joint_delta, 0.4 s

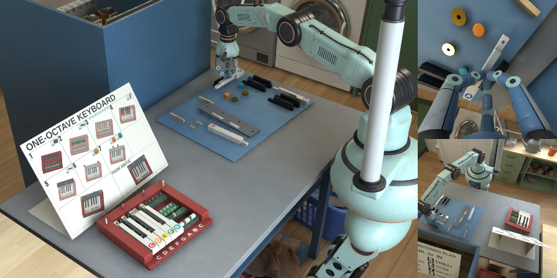R joints 15 71 33 1 73 -11, 681 -182 69, 0 0 -100, 100 -7 0, 1, tips 0 -13 146, 5 3 146, -5 3 146. Torso joints 320. Base. Camera -393 1410 1140, 48 -66 -59, -80 -59 1

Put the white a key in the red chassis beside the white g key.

R496479536500486512499t500511494i484491489m515491489 B500500500
